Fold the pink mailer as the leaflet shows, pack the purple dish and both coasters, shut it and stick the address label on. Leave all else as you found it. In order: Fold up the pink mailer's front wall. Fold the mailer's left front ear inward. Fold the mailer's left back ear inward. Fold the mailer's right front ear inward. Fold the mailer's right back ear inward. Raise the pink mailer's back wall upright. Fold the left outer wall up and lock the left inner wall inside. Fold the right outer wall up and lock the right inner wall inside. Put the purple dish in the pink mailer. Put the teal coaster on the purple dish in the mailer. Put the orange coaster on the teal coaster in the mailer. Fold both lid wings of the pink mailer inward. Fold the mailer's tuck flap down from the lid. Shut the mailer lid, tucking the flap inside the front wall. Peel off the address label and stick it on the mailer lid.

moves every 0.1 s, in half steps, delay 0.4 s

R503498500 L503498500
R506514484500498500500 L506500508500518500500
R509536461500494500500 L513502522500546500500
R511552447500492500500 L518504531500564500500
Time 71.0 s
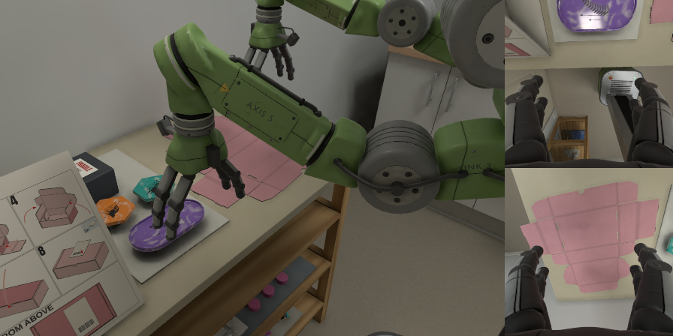C534 R509594486500600500429500430126t518426647i518574647m482574647r482426647e576546450 L478606377500600500571500570126t518574647i518426647m482426647r482574647e547570355

R512554442500492500500 L521502534500570500500
R513556443500492500500 L520502532500570500500
R514556446499492502500 L520504532502570501500
R511542459499494502500 L521504531502570501500
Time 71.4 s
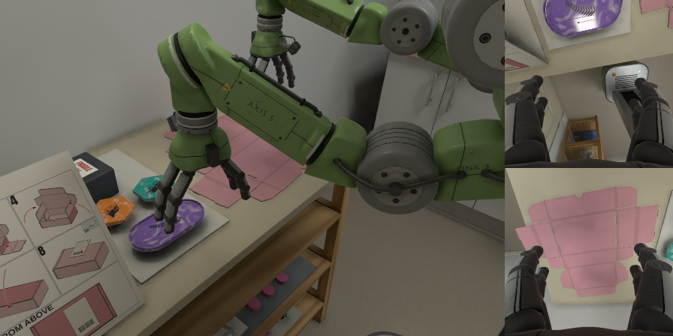C534 R510599481500600500431500428126t518426647i518574647m482574647r482426647e578549447 L479607380500600500585500553126t518574647i518426647m482426647r482574647e547571355

R507518482 L524504531500568500500
R504502495500498500500 L523504532500568500500
L521504531500568500500
L522504529500570500500
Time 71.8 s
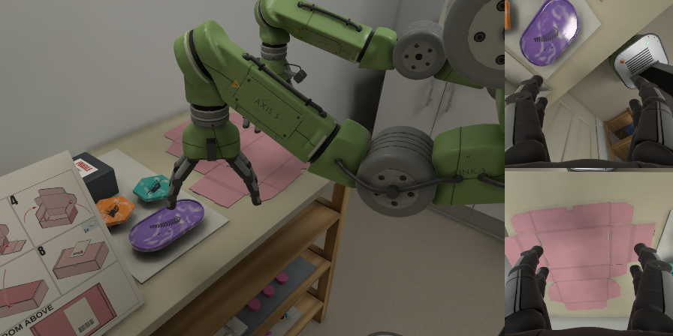C534 R512611469500600500435500424126t518426647i518574647m482574647r482426647e583559440 L483608387499600500600501502126t518574647i518426647m482426647r482574647e548573356

L525502529500570500500
L527502527500568500500
L525504526501568498500
R503498500 L525504526501570498500
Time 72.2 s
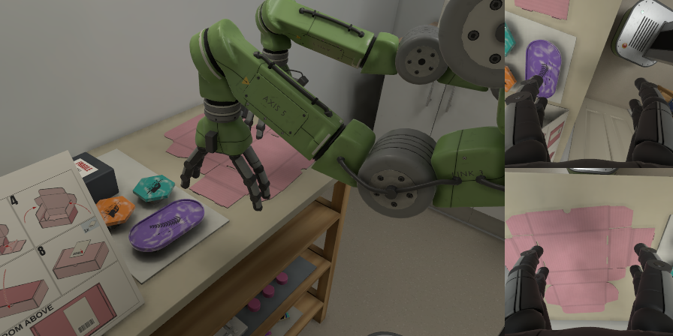C534 R513613468500600500436500423126t518426647i518574647m482574647r482426647e584561439 L488609394499600500588501452126t518574647i518426647m482426647r482574647e550574357

L527504527500570500500
L528504526500568500500
L529504524500568500500
L528502523502568501500
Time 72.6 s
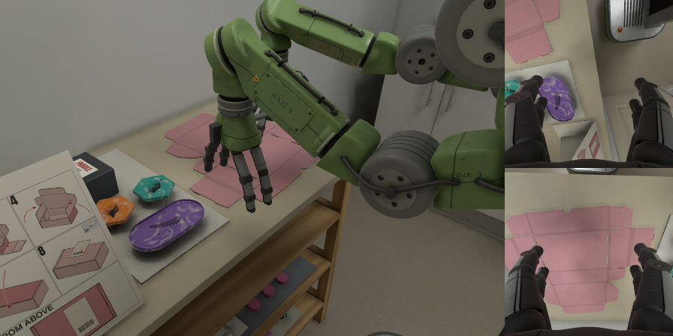C534 R513613468500600500436500423126t518426647i518574647m482574647r482426647e584561439 L493610400500600500552500415126t518574647i518426647m482426647r482574647e551575358

L528502523502568504500
L530504523502570504500
L532504521503570505500e514510493
L530504520504568508500e517504489
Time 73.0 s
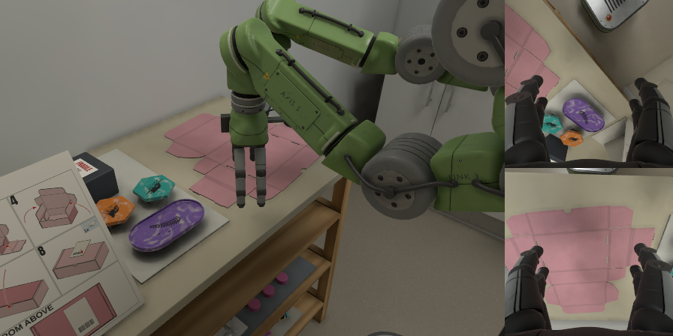C534 R513613468500600500436500423126t518426647i518574647m482574647r482426647e584560439 L498611406499600500502500400126t518574647i518426647m482426647r482574647e552576358

L530504520504568508500e517506486
L524502515503550505500e511506491
L512500505503524503500
L503498500502506501500
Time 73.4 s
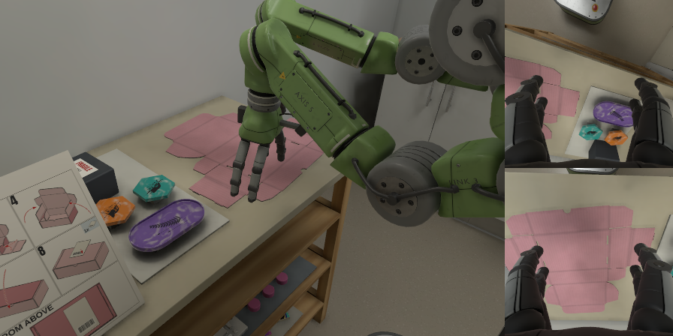C534 R513613468500600500436500423126t518426647i518574647m482574647r482426647e584560439 L504612411496600503452501412126t518574647i518426647m482426647r482574647e555579358

hold
hold
hold
hold
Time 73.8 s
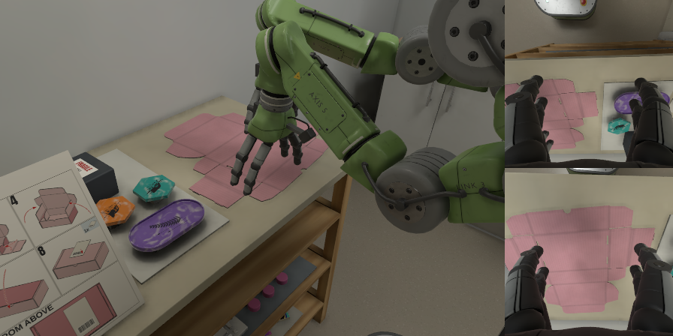C534 R513612468500600500436500423126t518426647i518574647m482574647r482426647e584561439 L508612414494600507428500430126t518574647i518426647m482426647r482574647e558580355

R504498498 L504498498
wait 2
R503498500
B501495501
B503483504
B505468508
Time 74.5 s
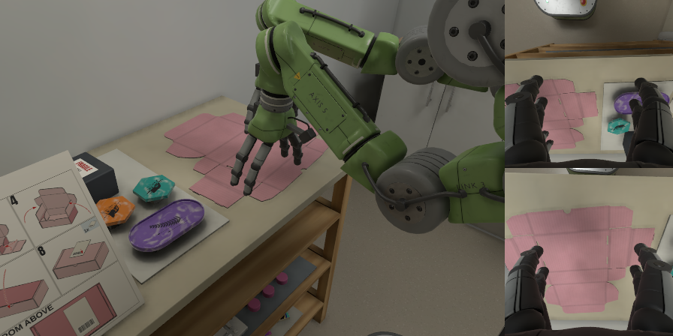C534 R513612468500600500436500423126t518426647i518574647m482574647r482426647e584561439 L508612414494600506429500430126t518574647i518426647m482426647r482574647e558580355

B507456511
B509450513
B509450513
B507457511
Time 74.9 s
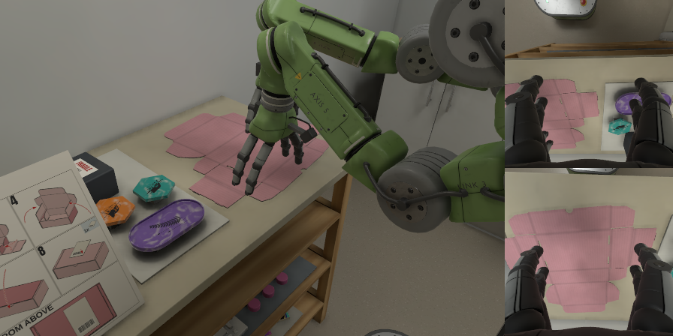C534 R514612469500600501437501423126t518426647i518574647m482574647r482426647e585561441 L509613415494600507429501429126t518574647i518426647m482426647r482574647e560580358

B505470507
B503487503
hold
hold
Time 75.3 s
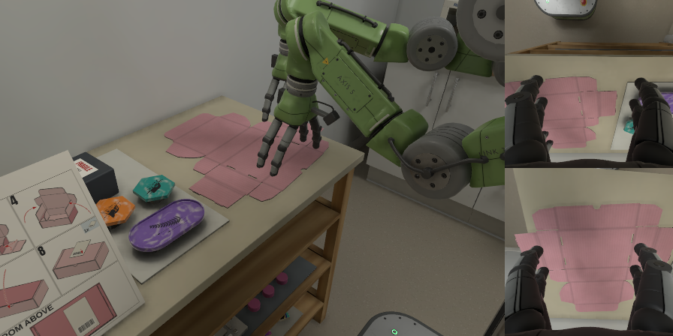C534 R525612486499600500440499420126t518426647i518574647m482574647r482426647e595561457 L522612431493600506432499427126t518574647i518426647m482426647r482574647e572580373

hold
hold
hold
hold
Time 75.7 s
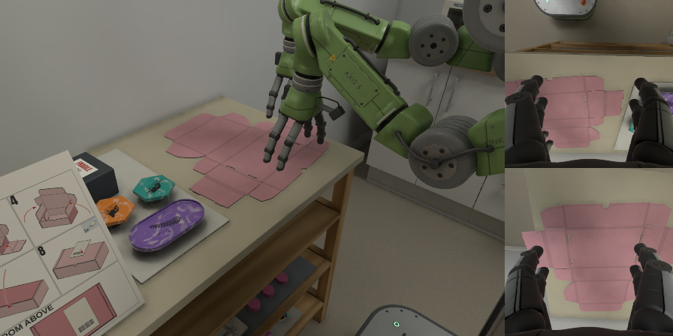C534 R526612488500600500440500420126t518426647i518574647m482574647r482426647e598561463 L523612434493600506433500426126t518574647i518426647m482426647r482574647e577580379

hold
hold
hold
hold
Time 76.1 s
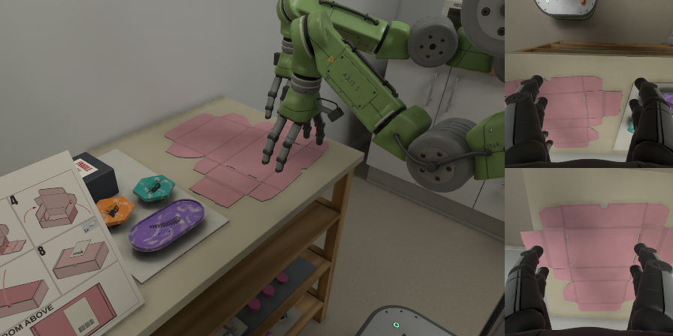C534 R526612488500600500440500420126t518426647i518574647m482574647r482426647e598561463 L524612434493600506433500426126t518574647i518426647m482426647r482574647e576580378

R503506500e499508501 L503506500e499508501
R504522501e499524501 L504522501e499524501
R504538501e499538501 L501538501e499538501
R501544501e499544501 L501544501e499544501
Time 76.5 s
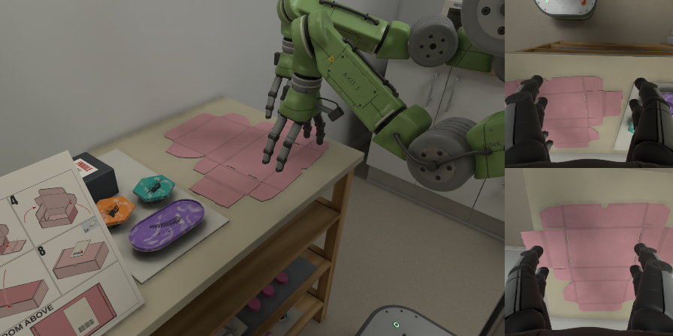C534 R526612488500600500440500420126t518426647i518574647m482574647r482426647e598561463 L523612434493600506433500426126t518574647i518426647m482426647r482574647e577580378

R500542500e499544501 L501542499e499544501
R501534499e499536501 L501534499e499538501
R503516497e499520501 L501518499
hold
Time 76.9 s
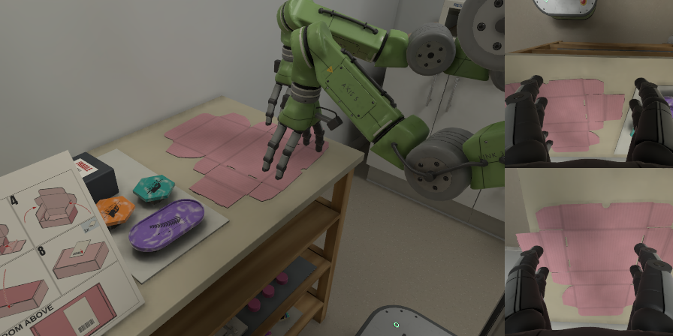C534 R526619488500600500440500420126t518426647i518574647m482574647r482426647e598565463 L523619434493600506432500426126t518574647i518426647m482426647r482574647e577585378

L504498498
hold
hold
hold
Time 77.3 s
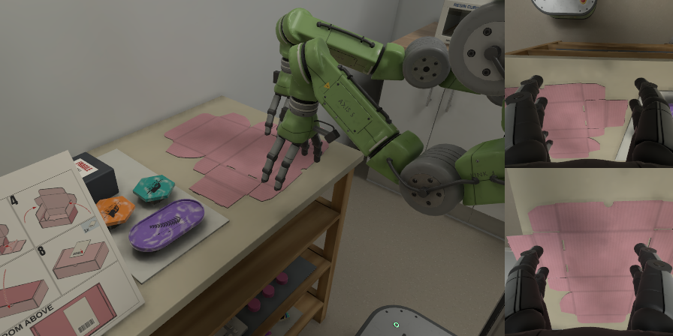C534 R526624488500600500440500420126t518426647i518574647m482574647r482426647e598573463 L523625434493600506433500426126t518574647i518426647m482426647r482574647e576593378

hold
hold
hold
hold
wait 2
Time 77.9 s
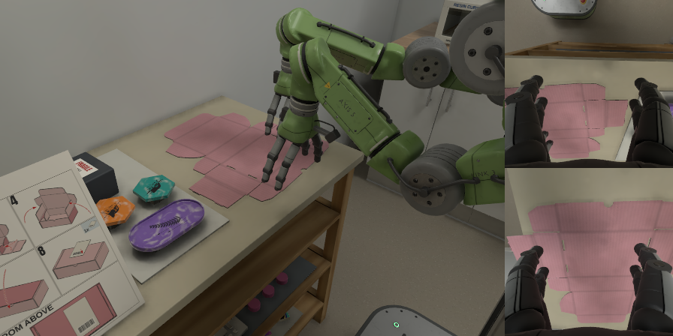C534 R526624488500600500440500420126t518426647i518574647m482574647r482426647e598573463 L523625434493600506433500426126t518574647i518426647m482426647r482574647e577592378

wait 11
R478522515 L523512496501500501500t500499500i500501500m500501500r500499500
R451546529e475500512 L541526492504500504500t500493500i500507500m500507500r500493500e531516466
R446558529 L546532491506500505500t500488500i500512500m500512500r500488500
R454562520 L546530491506500505500t500489500i500511500m500511500r500489500
R466562510 L546530491504500504500t500491500i500511500m500511500r500489500
R480560504 L548532490504500504500t500494500i500511500m500511500r500489500
R492552500 L549532491504500504500t500496500i500511500m500511500r500489500
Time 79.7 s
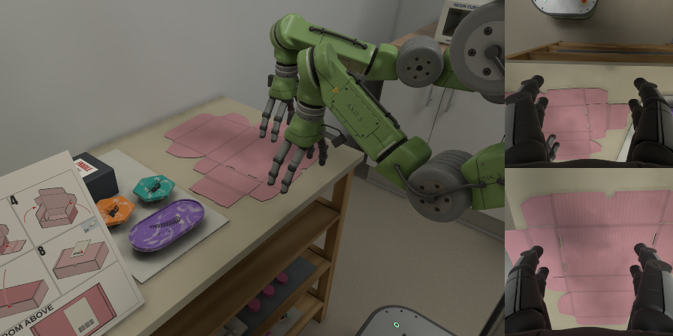C534 R521630491500600500440500420126t518426647i518574647m482574647r482426647e593573466 L528627433492599507433500426126t518571647i518429647m482429647r482571647e580594375

R497542500 L546528491504500504500t500495500i500511500m500511500r500489500
R499524499 L530516495t500493499i500511496m500511496r500489496
R506516497 L510506498t500492500i500511492m500511492r500489492
R525516488500504500500e527532489 Lt500491500i500512486m500512486r500488486
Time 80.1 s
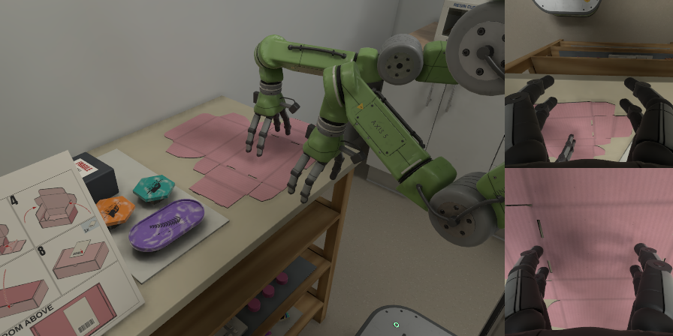C534 R513643494501600500440500420126t518426647i518574647m482574647r482426647e585573469 L537634431488599511433500426098t518558647i518444647m482444647r482556647e587599365

R547516479499508499500 Lt500491496i500510487m500510487r500490487e499506504
R561516472499510499500 Lt500491492i500504493m500504493r500496493
R567516472499510499500t501502501r500502501 Lt500491489i500502497m500502497r500498497
R568516474499510499500 Lt500491489
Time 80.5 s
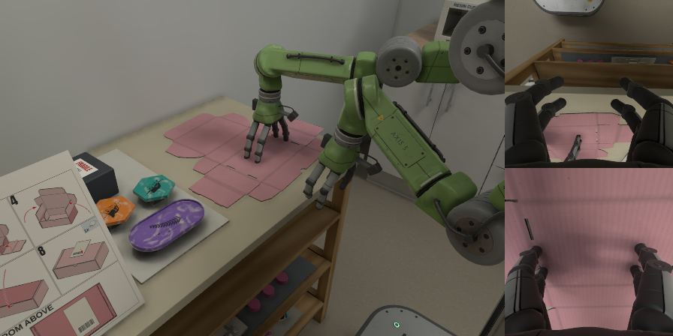C534 R512647494499600500440500420126t518425646i518574647m482574647r482425646e584575469 L544638430486598513433500426075t518550646i518459643m482459643r482541643e590600359

R566516477497508497500 Lt500497494
R565516486497506497500i500498501m500498501 Lt500498497
R565516498t502502501 Lt500498498
R567516508497504497500m500497501 Lt500497501i500506498m500506498r500494498
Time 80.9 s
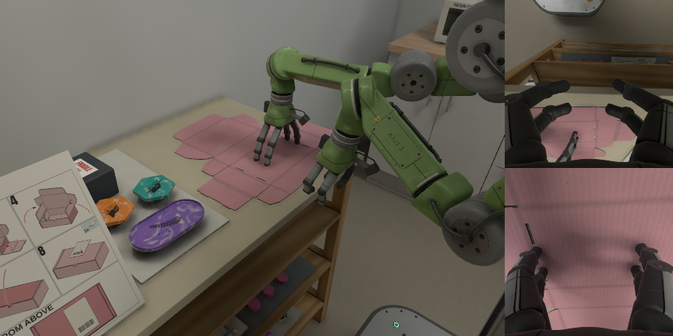C534 R521647490499600501435500424126t517425646i518575646m482575646r482425646e595582464 L543639430486598513433500426054t518538639i518468631m482468631r482532631e590601359

R564516511i500496502 Lt500501501i500501500m500501500r500499500
R544516508m500496502 Lt500499499i500502499m500502499r500498499
R523516505497500500500i500494502m500495502 Lt500499498i500497501m500497501r500503501
Lt500499498
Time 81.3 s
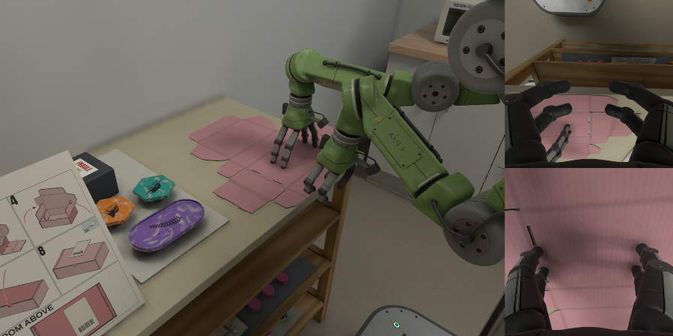C534 R533647487499600501432500426126t518426647i518576646m482576646r482426647e607586461 L543638430486598513433500426048t518533632i518469631m482469631r482531631e590601359

R510516501i500493502m500495502 Li500498501m500498501
hold
Rm500495502
Ri500494503 L503498503
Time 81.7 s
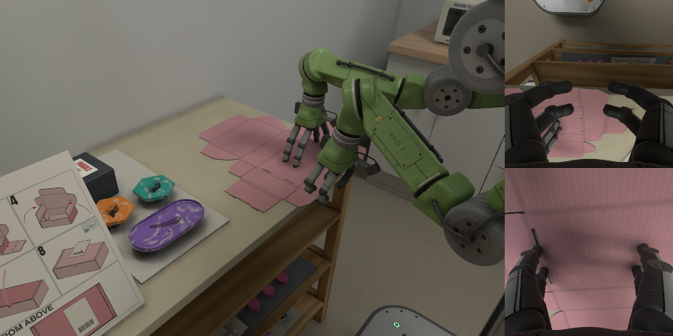C534 R541647488499600501432500427126t519426647i518577646m482576646r482426647e613588460 L543638430486598513433500426044t518531631i518471630m482471630r482529630e590601359

L502500504
L502500504
Rt500501500m500494502
Ri500494502
hold
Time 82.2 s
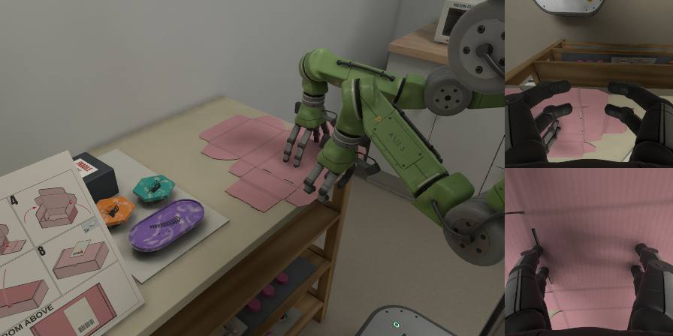C534 R541647488499600501432500427126t519426647i518575646m482575646r482426647e613588460 L543638430486598513433500426046t518531631i518469631m482469631r482531631e590601360

R510518501r500500499 L513508507502498504500
R510522501i500494502 L530526517506496508500
R510524501 L540540524509496511500
R510528501 L541544527510496512500
Rr500500501 L536546531510496510500
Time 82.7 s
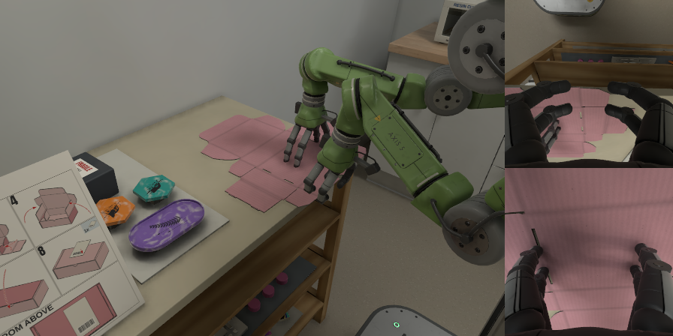C534 R541647488499600501432500427126t519426646i518574647m482574647r482426647e613588460 L543638430486598513433500426046t518531631i518469631m482469631r482531631e589601360

Rt500502501m500496501 L529550533509498508500
L518548531506500505500
Rm500497501r500501501 L504544528
R511530502m500497502 L489532523501500501500
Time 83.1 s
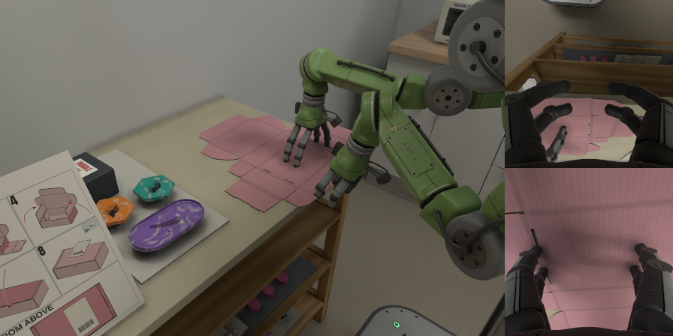C534 R541647488499600501432500427126t519425646i518574646m482573647r482426646e613588460 L550646435478596518435499424046t518531631i518469631m482469631r482531631e588603353

L482514522
Rt500503502r500502501 L482494516
L488474513
R510530501m500497501 L489460512
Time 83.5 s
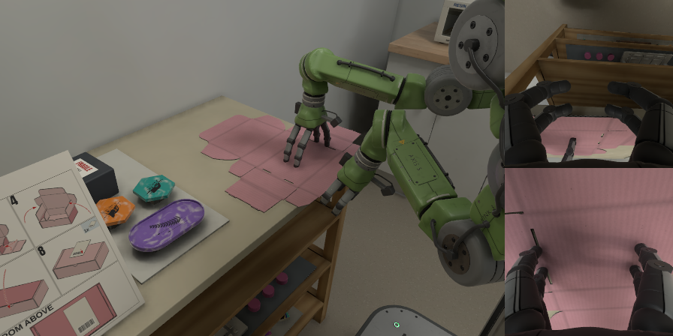C534 R541647488499600500432500427126t519425646i518574646m482573646r482425646e613588460 L554656441474594522436500423046t518531631i518469631m482469631r482531631e585606353

L486454515
Ri500494503 L482452519
L478454523
Rr500502500 L474458525
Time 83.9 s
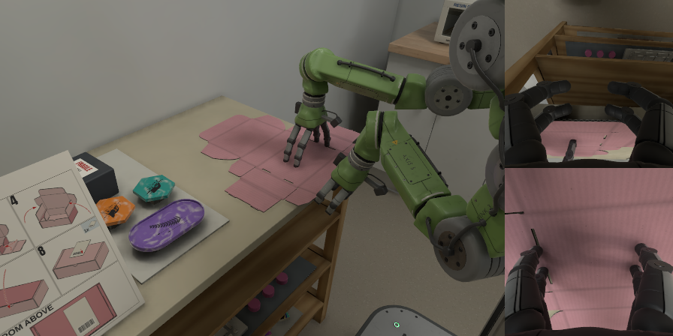C534 R541647488499600501431500427126t518426647i518574646m482574647r482426647e613588460 L551656444473594522435499424046t518531631i518469631m482469631r482531631e585607356

Rt500503501 L471464528
Rm500498501 L467472532m500500499r500499500
L463480534
Ri500493502 L463492534
